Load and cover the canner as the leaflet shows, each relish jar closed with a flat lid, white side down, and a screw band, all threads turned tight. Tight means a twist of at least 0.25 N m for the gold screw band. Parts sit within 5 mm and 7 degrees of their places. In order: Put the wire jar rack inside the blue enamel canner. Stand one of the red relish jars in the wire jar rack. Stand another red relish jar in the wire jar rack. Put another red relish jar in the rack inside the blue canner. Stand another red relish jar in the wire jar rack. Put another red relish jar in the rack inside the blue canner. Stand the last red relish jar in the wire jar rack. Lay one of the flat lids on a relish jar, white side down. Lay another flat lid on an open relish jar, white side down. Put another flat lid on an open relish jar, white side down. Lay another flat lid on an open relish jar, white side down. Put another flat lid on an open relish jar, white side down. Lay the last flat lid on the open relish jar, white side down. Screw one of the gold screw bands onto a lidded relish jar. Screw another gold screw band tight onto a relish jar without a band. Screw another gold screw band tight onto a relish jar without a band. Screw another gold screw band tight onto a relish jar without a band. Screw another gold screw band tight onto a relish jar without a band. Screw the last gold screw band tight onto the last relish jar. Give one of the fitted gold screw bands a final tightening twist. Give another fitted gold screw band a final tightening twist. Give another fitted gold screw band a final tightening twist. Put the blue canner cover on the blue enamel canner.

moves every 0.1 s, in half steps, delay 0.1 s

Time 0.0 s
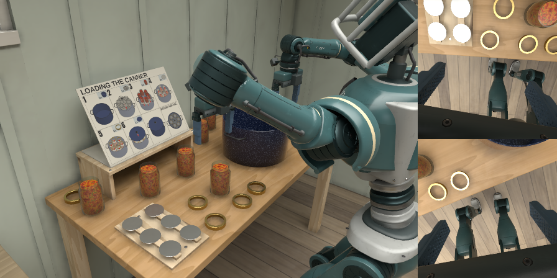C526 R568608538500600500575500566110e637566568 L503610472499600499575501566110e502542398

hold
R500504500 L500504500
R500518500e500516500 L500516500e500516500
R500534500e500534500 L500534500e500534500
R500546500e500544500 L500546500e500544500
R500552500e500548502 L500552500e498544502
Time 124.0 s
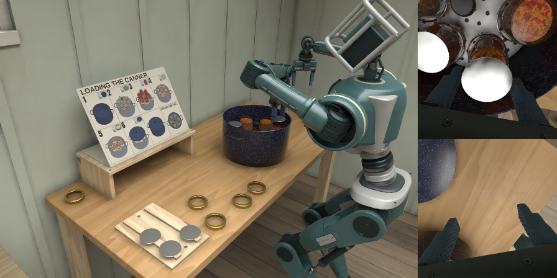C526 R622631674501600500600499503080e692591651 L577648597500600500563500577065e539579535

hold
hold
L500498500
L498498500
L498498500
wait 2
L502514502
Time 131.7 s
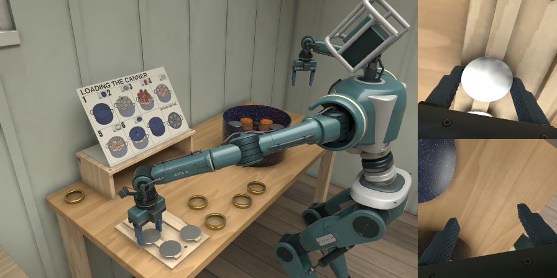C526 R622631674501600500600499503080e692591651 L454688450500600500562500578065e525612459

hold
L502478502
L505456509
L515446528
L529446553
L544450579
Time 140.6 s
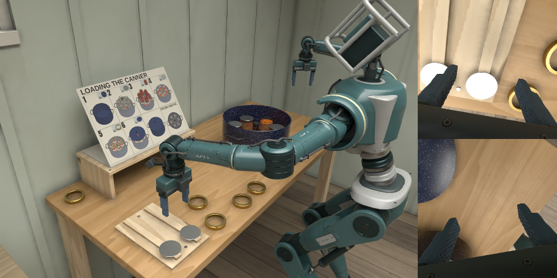C526 R622631674501600500600500503080e692591651 L473670460500600501562499578079e542605435

L487530396
L490522423
L493514449
L497508474
hold
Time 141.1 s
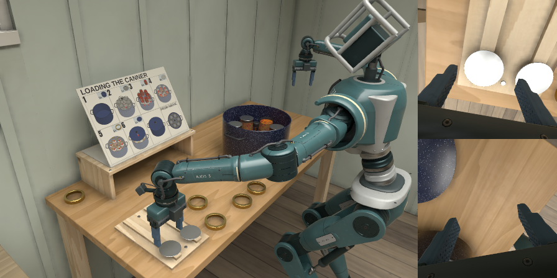C526 R622631674501600500600499503080e692591651 L470677438500600500562500578079e543607434

hold
hold
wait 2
L502500502
L502502502
hold
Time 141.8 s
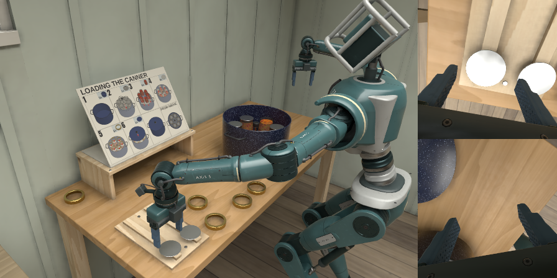C526 R622631674501600500600499503080e692591651 L471677438500600500562500578079e543607433

hold
hold
L500510496
L503524492
L503536494
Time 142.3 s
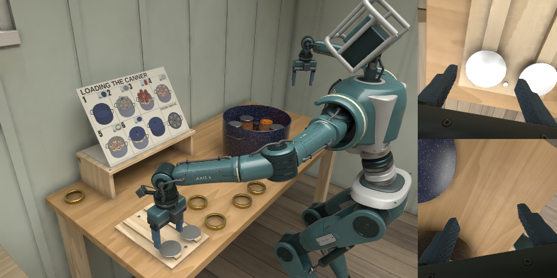C526 R622631674501600500600499503080e692591651 L471679437500600500562500578079e543607434

L500542498
L498536500
L500526498
L500512500
hold
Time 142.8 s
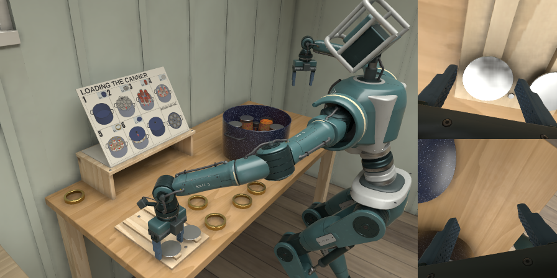C526 R622631674501600500600499503080e692591651 L471687437500600500562500578079e541607436

hold
L500500500500500500476
hold
hold
hold
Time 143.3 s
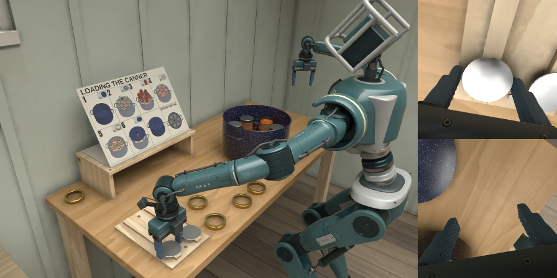C526 R622631674501600500600499503080e692591651 L471687437500600500562500578065e541607436

hold
hold
L500480502
L501460510
L505448533500496500500
L506448557500492500500
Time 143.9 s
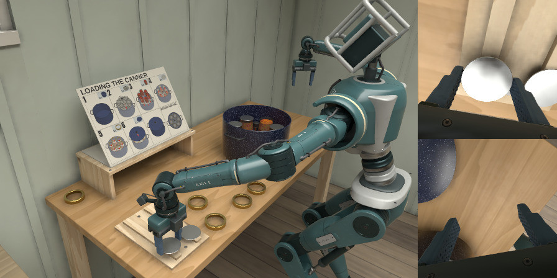C526 R622631673501600500600499503080e692591651 L471682439500600500562500579065e543607433

L509454583500490500500
L515462606500488500500
L518464616500486498500
L520466617500486498500
L524466617500486500500
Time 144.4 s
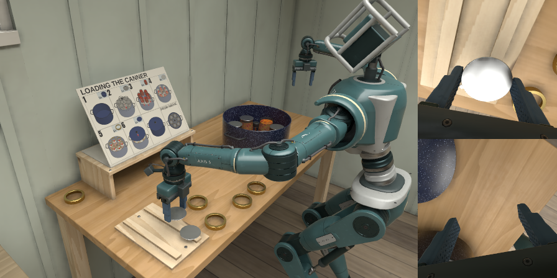C526 R622631674501600500600499503080e692591651 L475670466500600500552500585065e541605435

L528466614500486500500
L531466612500486498500
L535466612500486498500e470480539
L539464613500484500500e470476541
L541464611502484500500e469476545
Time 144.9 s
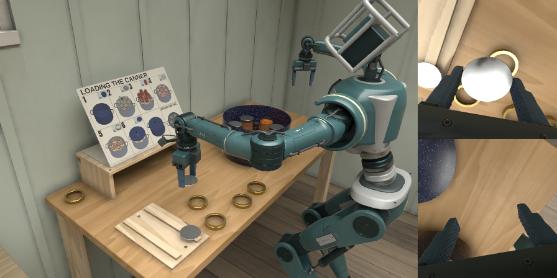C526 R622631674501600500600499503080e692591651 L482662494500600499542501591065e535603442

L545466607502486500500e469476551
L549464610500486500500
L551464606500486500500
L556466604500486498500
L559464605500484498500
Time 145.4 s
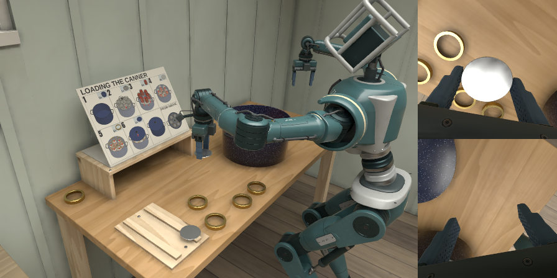C526 R622631674501600500600499503080e692592651 L497650528499600500527501596065e525594461

L562466601500484500500e480468574
L564466599502486500500e486464575
L566466597502486500500
L570474598500486500500
L576482596500486500500
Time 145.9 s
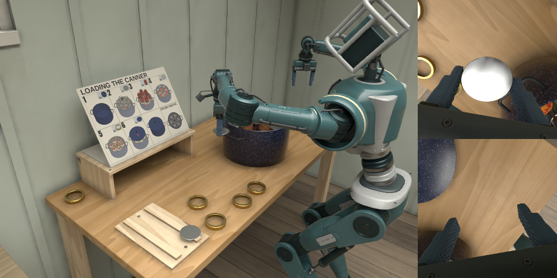C526 R622631673501600500600499503080e692592651 L513642553500600500514500599065e522587479

L577492592502486500500e505478589
L575500586502486500500
L565514571502488500500
L549528553500492498500
L527538531500496498500
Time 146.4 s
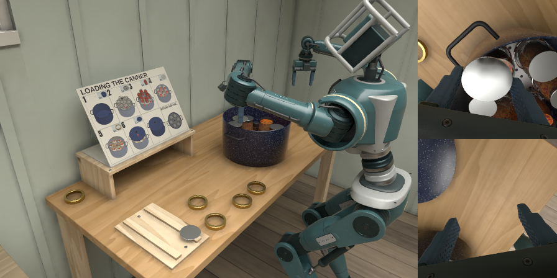C526 R622631674501600500600499503080e692591651 L535642579500600500501500600065e524584507

L513540513502498500500
L504524504
L500508500
hold
hold
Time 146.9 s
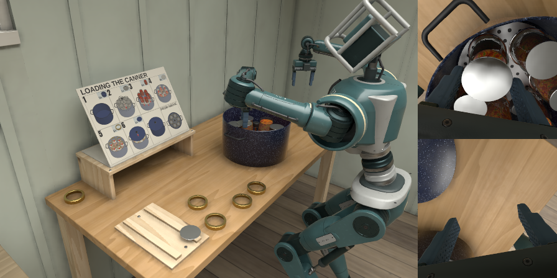C526 R622631674501600500600499503080e692591651 L537648582500600500499500600065e523586509

hold
hold
L500498498
hold
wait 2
L501512506
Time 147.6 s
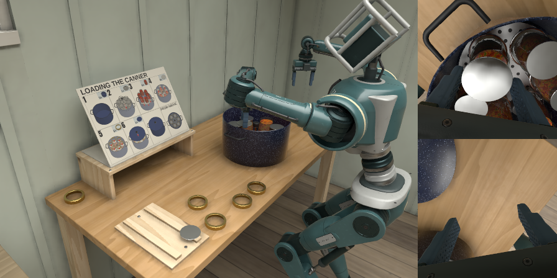C526 R622631674501600500600499503080e692591651 L537648581500600500499500600065e523586508

L503528510
L503538506e501510512
L500540502
L500532500
L500524500
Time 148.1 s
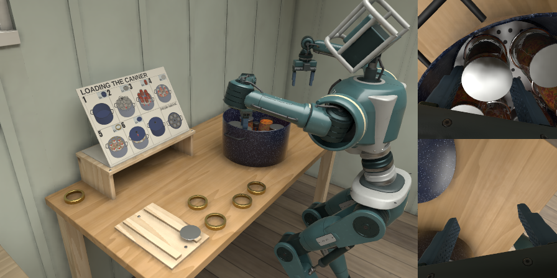C526 R622631674501600500600499503080e692592651 L538657582500600500499500600065e523590510

hold
hold
L500500500
hold
L500500500500500500510
L500500500500500500509
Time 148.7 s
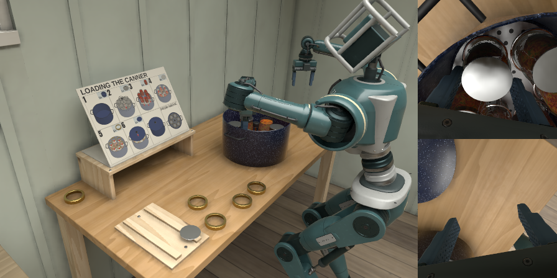C526 R622631674501600500600499503080e692592651 L538658583500600500499500600070e523590511

hold
hold
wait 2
L500480500
L500458498
L498434496500498500500
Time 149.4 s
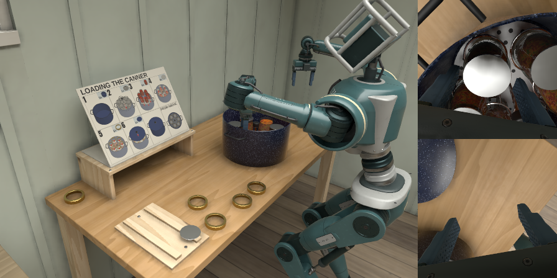C526 R622631674501600500600499503080e692592651 L538654583500600500499500600074e523588510

L495422491
L484432476500492500500e503466472
L470450457500486500500e499474454
L453468431498478500500e493488429
L441480411498472500500e491500411
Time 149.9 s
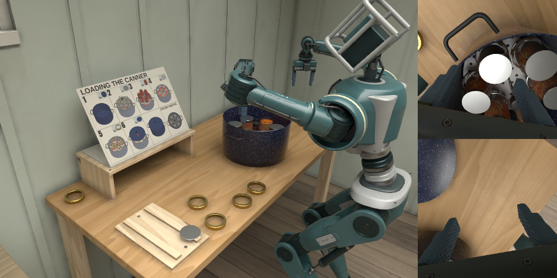C526 R622631674501600500600499503080e692592651 L531638573500600500488500599074e523582499

L434484403500468500500e496506401
L432486402500468500500e502510402
L430486400500468500500e508514406
L432486402500470500500e513514415
L432488400498468500500e516516421
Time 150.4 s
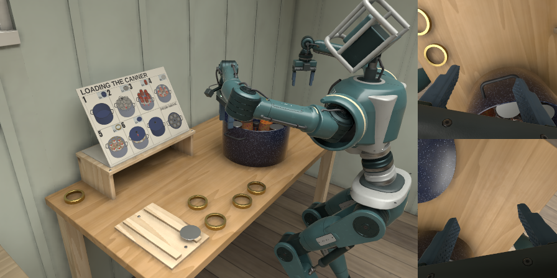C526 R622631674501600500600499503080e692591651 L514634548500600501462499592074e523584477

L434486403498468500500e517520429
L437486407500470500500e518518440
L441488413500472500500e520514448
L454492435498478500500
L470494459498488502500
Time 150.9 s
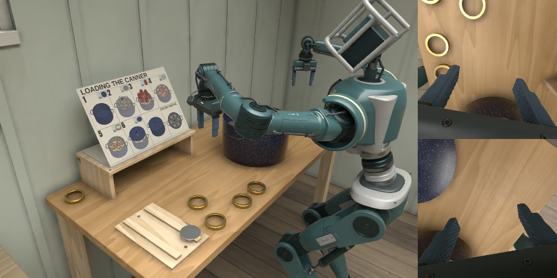C526 R622631673501600500600499503080e692592651 L496631522501600500436500577074e528589456

L486496480500494502500
hold
L500500500
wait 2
B500502500
B500504500
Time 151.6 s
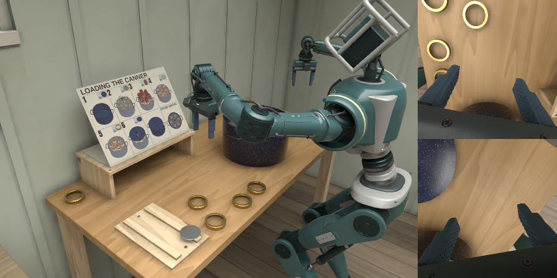C526 R622631673501600500600499503080e691592651 L494630519500600500434500575074e529590455

B500507500
B500510500
B500513500
B500516500
B500519500
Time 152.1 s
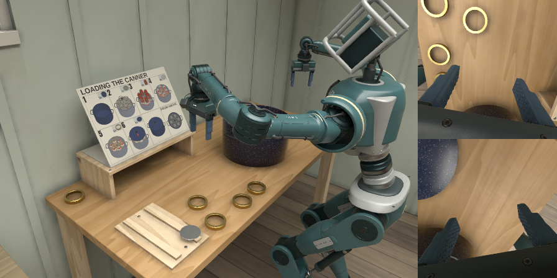C526 R619631670501600500600499503080e689592648 L491630516500600500434500575074e526590451

B500521500
B500523500
B500525500
B500528500
B500530500
